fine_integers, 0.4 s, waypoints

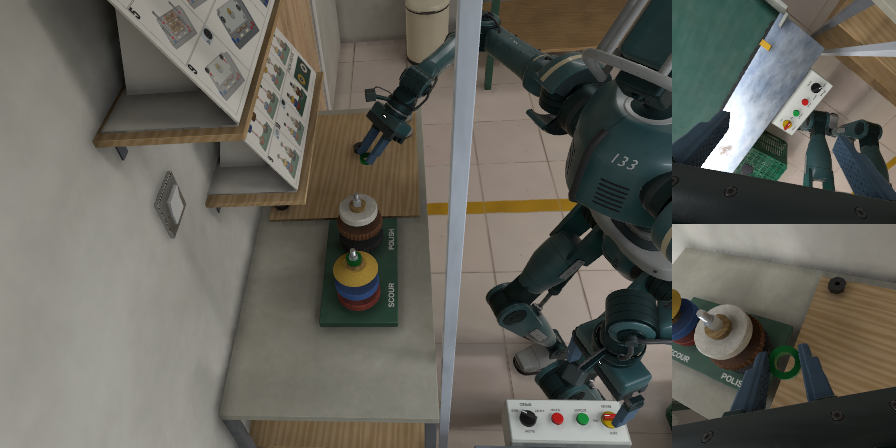R 485 -355 996, 69 12 -72, 17 -99 0, 31. L 349 360 1012, 0 0 -100, 0 -100 0, 110. Base. Camera 781 654 1906, -13 -66 -74, -94 31 -12
48478,-35494,99622,-28395,-2399,-11523,3055,34896,36040,101192,-31403,-20,-8,11000,0,0,0

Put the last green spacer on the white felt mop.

53437,-27557,102576,-28219,-2872,-11497,45,34894,36056,101184,-31412,-21,-7,11000,4,-6,0
